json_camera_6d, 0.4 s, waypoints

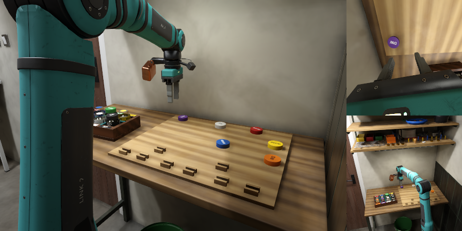R 0 -72 916, 2 95 32, -37 30 -88, 55. Camera 331, -2 -95 -31
{"arm": {"position": [0.000, -0.072, 0.916], "rotation": [0.930, 0.102, -0.354, -0.368, 0.299, -0.880], "gripper": 0.055}}

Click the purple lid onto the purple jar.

{"arm": {"position": [0.041, -0.036, 0.949], "rotation": [0.933, 0.092, -0.349, -0.360, 0.305, -0.882], "gripper": 0.055}}
